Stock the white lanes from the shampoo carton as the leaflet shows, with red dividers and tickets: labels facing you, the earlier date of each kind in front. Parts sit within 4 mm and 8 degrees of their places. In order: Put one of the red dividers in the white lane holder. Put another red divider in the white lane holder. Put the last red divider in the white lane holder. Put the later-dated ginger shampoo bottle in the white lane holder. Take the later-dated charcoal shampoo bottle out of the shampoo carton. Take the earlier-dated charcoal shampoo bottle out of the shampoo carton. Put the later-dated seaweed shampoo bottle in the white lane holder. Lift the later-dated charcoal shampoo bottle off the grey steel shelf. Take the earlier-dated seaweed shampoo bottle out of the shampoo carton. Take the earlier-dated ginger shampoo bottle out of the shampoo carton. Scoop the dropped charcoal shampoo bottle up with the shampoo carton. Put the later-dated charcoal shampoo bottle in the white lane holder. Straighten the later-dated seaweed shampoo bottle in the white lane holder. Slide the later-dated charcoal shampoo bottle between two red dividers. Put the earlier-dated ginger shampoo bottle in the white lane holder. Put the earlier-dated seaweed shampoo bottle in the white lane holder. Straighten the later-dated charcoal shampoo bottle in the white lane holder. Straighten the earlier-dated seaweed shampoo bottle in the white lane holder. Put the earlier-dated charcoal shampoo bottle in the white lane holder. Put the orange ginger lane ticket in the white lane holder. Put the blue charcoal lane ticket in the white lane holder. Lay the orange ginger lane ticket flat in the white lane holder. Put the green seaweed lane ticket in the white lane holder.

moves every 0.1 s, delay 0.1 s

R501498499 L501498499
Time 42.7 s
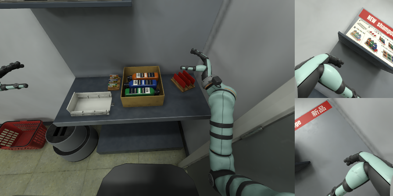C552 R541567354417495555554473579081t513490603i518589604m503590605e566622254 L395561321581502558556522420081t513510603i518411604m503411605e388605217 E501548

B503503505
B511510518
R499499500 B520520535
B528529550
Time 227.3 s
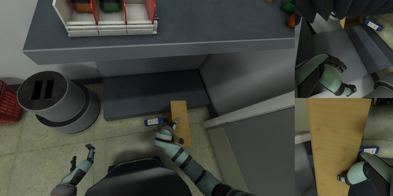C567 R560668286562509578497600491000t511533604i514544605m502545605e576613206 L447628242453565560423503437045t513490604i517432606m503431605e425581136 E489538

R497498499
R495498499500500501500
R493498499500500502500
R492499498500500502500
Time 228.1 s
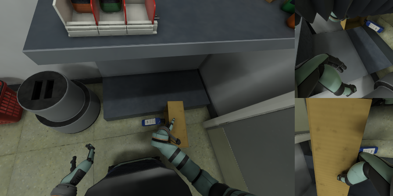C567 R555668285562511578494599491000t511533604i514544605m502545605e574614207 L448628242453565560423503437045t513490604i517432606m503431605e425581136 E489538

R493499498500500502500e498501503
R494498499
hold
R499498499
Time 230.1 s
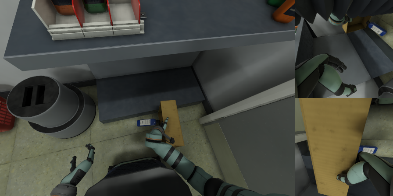C567 R545669287556512582493599490000t512533604i519543605m504545605e571615211 L448627242453565560423503437045t513490604i517432606m503431605e425581135 E489538

R486498503500496501500 B502502480
R485498503500496500500 B502502479
R484498503500495500500 B501502478
R484498502500495501500 B501502477
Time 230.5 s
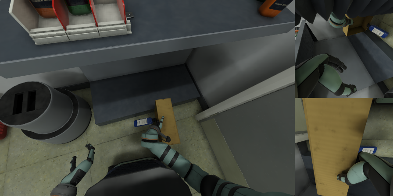C567 R538669288551512585494599489000t512534604i519544605m503545605e568615213 L448628242453565560423503437045t513490604i517432606m503431605e425581135 E489538

R483498502501495501500t506521490i498489495 B502502477
R483498502500495500500 B502501477
R483498502500495500500 B502501477
R483498501500495501500 B502502477
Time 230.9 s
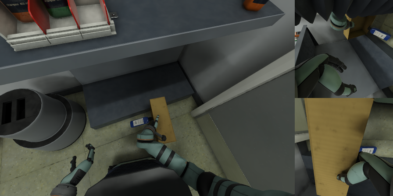C567 R530669290544512589494599489000t512534604i517544605m503545606e565616216 L448628242453565560423503437045t513490604i517432606m503431605e425581135 E489538

R484498501500496501500 B501502477
R484498500500496500500 B501502478
R485498500500495500500 B502502479
R486498500500495501500 B502502480
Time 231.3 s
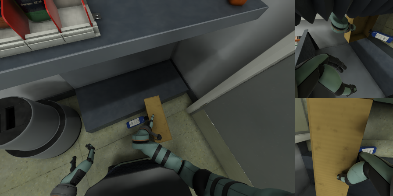C567 R523668290538512592495599489000t512534604i517544605m503545606e562616218 L448627242453565560423503437045t513490604i517432606m503431605e425581135 E489538

R487499500500496501500 B501501481
R487498500500497500500 B501501483
R488497499500497500500 B501501484
R490498499500497501500 B501501486
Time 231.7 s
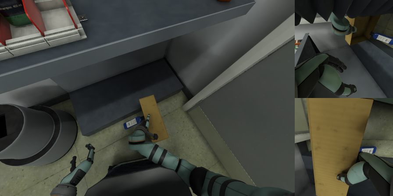C567 R516668291533512594496599488000t512534604i517544605m503545606e559616219 L447627242453565560423503437045t513490604i517432606m503431605e425581135 E489538

R492499500500497501500 B501501488
R493498500 B501501490
R494498499500498500500 B501501491
R495498499 B500500494
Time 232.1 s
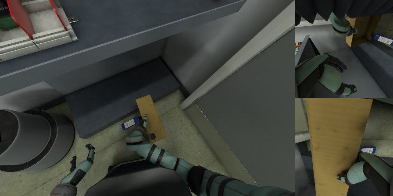C567 R513669290530513595496599488000t512534604i517544605m503546606e558616220 L448627242453565560423503437045t513490604i517432606m503431605e425581135 E489538

B500500496
hold
R500498499
hold
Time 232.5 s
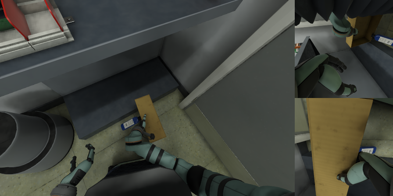C567 R512669290529513595496599488000t512534604i517544605m503546606e557616220 L448627242453565560423503437045t513490604i517432606m503431605e425581135 E489538

hold
R499496499 L500509503t500501500i500498499m500499500
R497494498e500500504 L499521508499500500500t500507500i500493499m500493500
R496493497e500500506 L498532512497500500500i500492500
R495492497e500500504 L497540514496501501500
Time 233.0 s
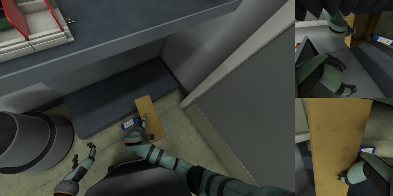C567 R511668290529513595496599488000t512534604i517544605m503546606e557616221 L447632244453565560423503437049t513491604i517430605m503430605e425584138 E489538

R495492497e499500504 L497544515496501501500
R495492497e499500504 L497544516495501500500
R495491498t507520491e499500504 L498544516495501500500
R495492497e498500504 L498544517494501501500
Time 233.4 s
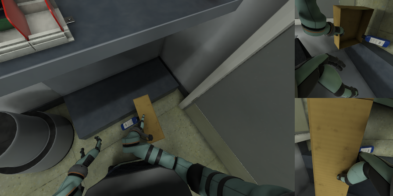C567 R509665289529513595496599488000t512534604i517544605m503546606e557616222 L446652251453568556422498438059t513496604i517424605m503425605e424595149 E489538

R495492497e498500504 L498543517494501501500
R494492497e497500504 L498543517494502501500
R494493497e497500504 L498544518493502501500
R495493497e497499504 L499543518492502501500
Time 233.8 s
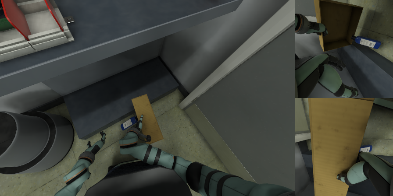C567 R506662288529513595496599488000t513534604i517544605m503546606e557616223 L445673259453572551421492440060t513496604i517424605m503425605e423604162 E489538

R495492496e497499504 L502541520491501500500
R494492496e496500505 L504540522489501500500
R494493497499500500500e496500505 L507540520487500496500
R494493497e496500505 L508538517486499493500
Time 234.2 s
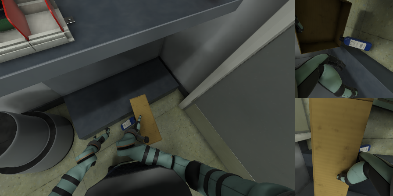C567 R504660286529513595496599488000t513534604i517544605m503546606e556616225 L445693268454578542420483443060t513496604i517424605m503425605e423612182 E489538

R495493497e497499505 L505530511489499493500
R496494498e498499504 L502521506493500495500
R498496498e498500503 L500509503496500498500
L500501501
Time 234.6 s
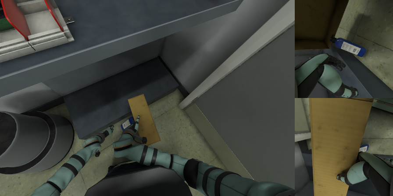C567 R502658285529513595497599487000t513534604i517544605m503545606e554615226 L448707273461587529419482445060t513496604i517424605m503425605e423613201 E489538

hold
hold
hold
hold
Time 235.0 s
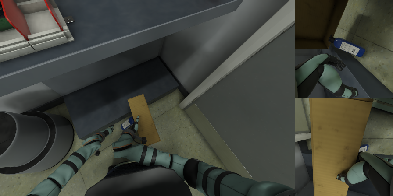C567 R501657285529513595497599487000t513534604i517544605m503545606e554615226 L448708273461588527419481445060t513496604i517424605m503425605e422613203 E489538

hold
L501498500
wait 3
R499497499 L506498502
R497496498 L511498504
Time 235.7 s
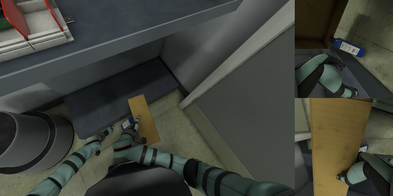C567 R501657285529513595497599487000t513534604i517544605m503546606e554615226 L448708273461588527419481445060t513496604i517424605m503425605e422613203 E489538

R497495498 L512498504
R497495498e498499505 L512498505
R496495497e498499507 L512498505501500500500
R496495497e498499506 L511498504
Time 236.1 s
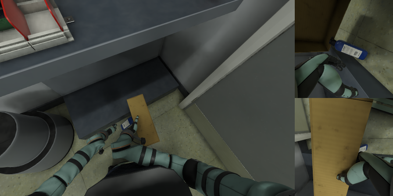C567 R500656284529513595497599487000t513534604i517544605m503545606e553615226 L453708275461588527419481445060t513496604i517424605m503425605e426614204 E489538

R497494498499500500500 L506498502
R496494498
R496495497
R497495497
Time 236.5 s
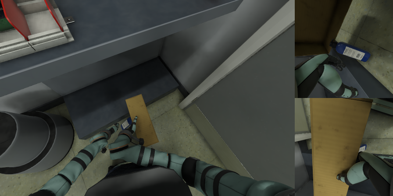C567 R498655283529514595497599486000t513534604i517544605m503545606e552615227 L456708276461588528419481445060t513496604i517424605m503425605e429614205 E489538

R497495497
R496495498
R497495498
R498495498e499500505
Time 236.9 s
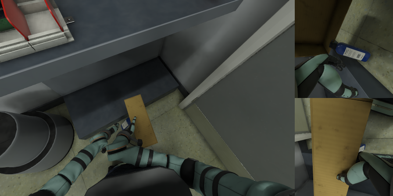C567 R497653283529514595497599486000t513534604i517544605m503545606e551615226 L456708276461588528419482445060t513496604i517424605m503425605e429614205 E489538

R498495498499500500500e499499508
R498495499e498499506
R498495499e498499503
R498495498
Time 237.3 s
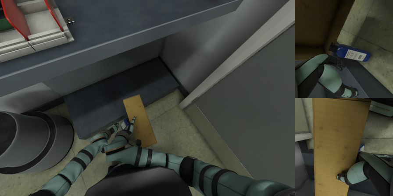C567 R496652282529515594497599485000t513534604i517545605m503545605e550615228 L456708276461588528419481445060t513496604i517424605m503425605e429614205 E489538

R500495499
R501495501t503520491i499486494m501489493
R502496501
R502496501
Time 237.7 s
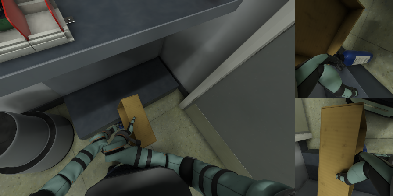C567 R495650282529515594497599485000t515533604i516545605m503542604e550615228 L456708276461588528419482445060t513496604i517424605m503425605e429614205 E489538

R503497501i502485493m501490493
R503498501
R503498501
R503498501
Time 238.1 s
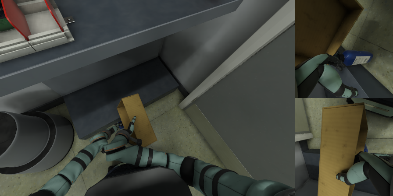C567 R496650283529515594497599485000t515533604i514545605m504542604e551615228 L456708277461588528419482445060t513496604i517424605m503425605e429614205 E489538

R503498501t502520491
R502498501
hold
R501498500
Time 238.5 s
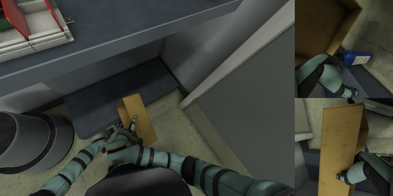C567 R497650283529515594497599485000t515533604i514545605m504542604e552615228 L456708276461588528419482445060t513496604i517424605m503425605e429614205 E489538

Rt501520491i502484493m501491494
hold
Rt500520491i501485493m501492495 Li500501500m500501500
R504498501i499487494m502494497
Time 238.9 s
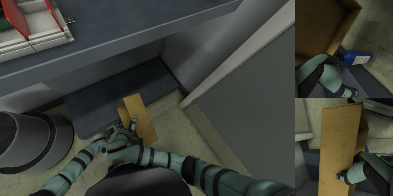C567 R497650283529515594497599485000t516533604i518545606m502541603e552615228 L456708276461588528419482445060t513496604i517424605m503425605e429614205 E489538

R508498503i498488495m502495497
R513498506t498521490i497490495 Lt500499500i500501500
R517498508501500500500i497489495m502493496
R522498510
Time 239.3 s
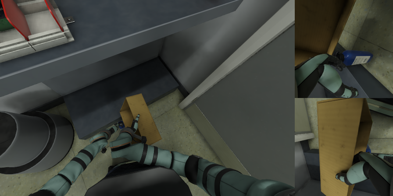C567 R502649286529515594497599485000t516533604i519545606m503542604e555615229 L456708277461588528419482445059t513496604i517425605m503425605e429614205 E489538

R526497513t498520491i498487494m501492495 L500497500
R530497514501501501500i499484493 L499490499
R533497514 L499482498
R533496513500501502500t497519491i498485493m502495498e531495509 L500478499
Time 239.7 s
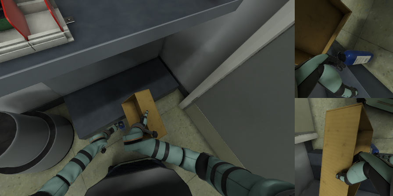C567 R514649291530514594496599486000t516533604i521546606m502540603e565615231 L455705276461588528419481445058t513496604i517425605m503425605e428614204 E489538

R534495511500501503500t495521491i495490496 L502478501
R534495511500502503500t497522490i496492496m503492495 L507480504500500499500
R534495510500502504500i500487494m502490494 L514482508500499498500
R535495509500502504500 L519489509499497494500
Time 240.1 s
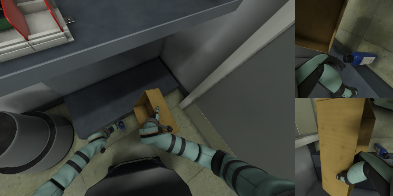C567 R529648297531516594491599486000t514534604i518546606m504543604e580612233 L458697278462588528418482445058t513496604i517425605m503426605e424614200 E489538

R535495509500502504500t497519491m499491495 L521497509497496489500
R535495508500502505500t496520491i497487494m498491495 L521501508497495487500
R535494507499502505500 L521501508497494487500
R535493506499502505500i496490495 L519500507497495488500
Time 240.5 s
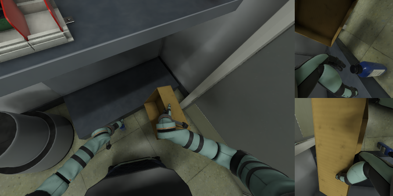C567 R544646301532519593483597486000t515533604i520544605m506543604e594606233 L467696281475594522420493440058t513496604i517425605m503426605e426614205 E489538

R534493504500503505500 L514499506498497491500
R531494499500503505500e529478499 L508499503499498495500
R527494495500502505500i499487494e527479498
R521493492500502504500i499485494e520484494
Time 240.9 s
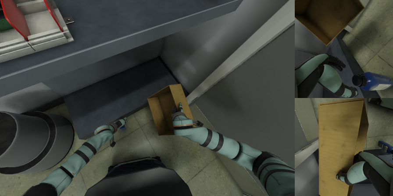C567 R559644301533523591475596485000t515534604i517546605m505543604e608598233 L473697283484597518423500436058t513496604i517425605m503426605e428614210 E489538

R515493490499502503500e514488492
R510494492500502502500i496489495
R507496494500501502500t497521490i496492496
hold
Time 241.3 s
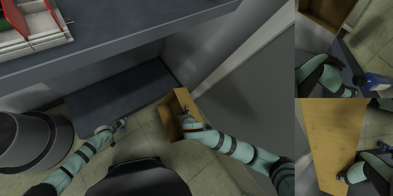C567 R565643298535525590469594486000t514533604i519544605m506544605e615591230 L472697283484597518423500436058t513496604i517425605m503426605e428614210 E489538

R501498499t499521490i498489495
Rt499520491i498487494
hold
L500500499t500496500i500502500m500503500
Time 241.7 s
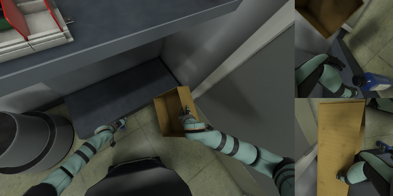C567 R566642298534525590469594485000t514534604i519546605m506544604e617590229 L473697283484597518423500436058t513496604i517425605m503426605e428614210 E489538

L499506499501501500500t500495500i500505500m500505500
L498512500501502499500
L498516500t500489500i500506500m500503500
L498518500t500498500i500502500
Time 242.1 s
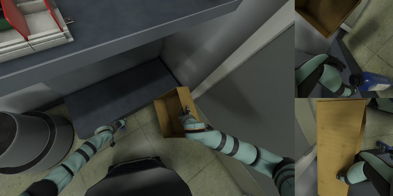C567 R565642298534526590469594485000t514534604i519545605m506543604e617590229 L472701283485597519422501438049t513492604i517430605m503430605e428613212 E489538

L499517502t500494500i500504500m500502500
L499515502t500499500m500503500
L499512500t500496500i500505500m500505500
L499508500t500496500i500505500m500505500
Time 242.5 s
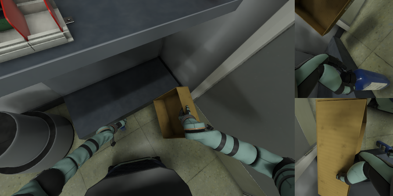C567 R565642298534526590469594485000t514534604i519545605m506543604e617590229 L471709284486597519422501438040t513486604i517434605m503432605e432612220 E489538

L499503500i500505500m500505500
Lt500496500i500505500m500505500
L500498499t500497500i500505500m500505500
Lt500496500i500505500m500505500
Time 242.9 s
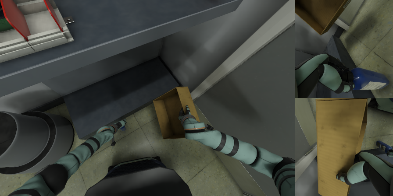C567 R565642298534526590469594485000t514534604i519545605m506543604e617590229 L471711284486597519422501438030t513482604i517440605m503439605e434612223 E489538

Lt500501500i500501500m500505500
Lt499500500i500502500m501500500
Lt501484496i500511497m500504498
Lt503469489i500520493m500508497
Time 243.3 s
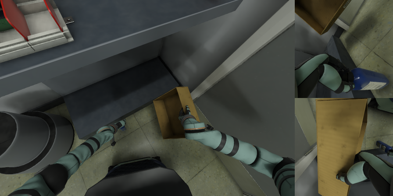C567 R565642298534525590469594485000t514534604i519545605m506543604e617590229 L471711284486597519422501438029t513483605i517442606m504442605e434612223 E489538

Lt504464484i499524490m500511495
hold
Lt504465484i499526490m501513496
Lt504465484i502527489m501513496
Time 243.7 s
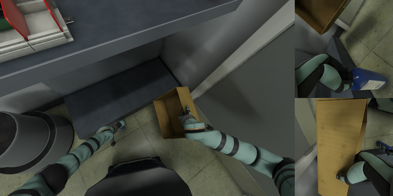C567 R565642298534526590469594485000t514534604i519545605m506543604e617590229 L471711284486597519422501438023t513478604i514442605m503443604e434612223 E489538

Lt503464483
Lt504463482m501513495
hold
L499498498
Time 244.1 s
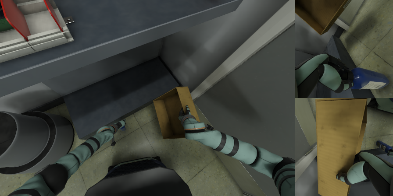C567 R565642298534525590469594485000t514534604i519545605m506543604e617590229 L471711284486597519422501438023t513479604i520444605m504443605e434612223 E489538

Ri498486494m499491495
L500498499
hold
Ri496489495m498490495
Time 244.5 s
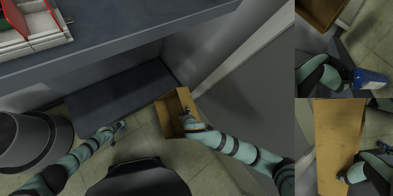C567 R565642298534525590469594485000t515533604i521544605m507544605e617590229 L471711284486597519422501438023t513479604i520444605m504443605e434612223 E489538

L500494499
Rt499521490m497488493 L500487499
Ri498487494 L500479500500501500500t506461480i497527488m500514494
Ri499486493m498490494 L501476499500502500500
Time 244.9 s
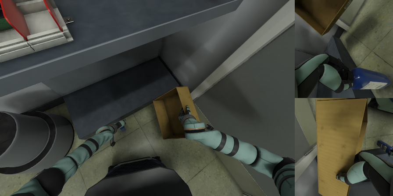C567 R566642297534526590469594485000t514534604i517545605m504543604e617590229 L471708284485597519422500438023t513479604i520444605m504443605e432612220 E489538

Ri499484492m501495498 L500471498501504500500
Rt499520491i500483492m502497499 L499462497501506500500
L499457493500508500500
Ri498485493m501493496 L498455489500510500500
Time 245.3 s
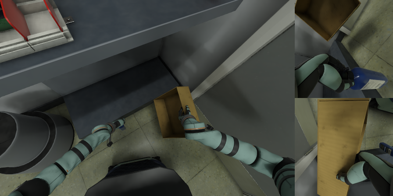C567 R566642298534525590469594485000t513534604i518545605m503544606e617590229 L471694283486597521417500444023t515479604i516443605m504444605e423612213 E489538

Ri499485493m501490495 L497454485500510500500
L496455481500510499500
Ri496490496 L496457479500509499500e471486491
Ri495493497 L496459477500509500500t502461480m500512495e473486491
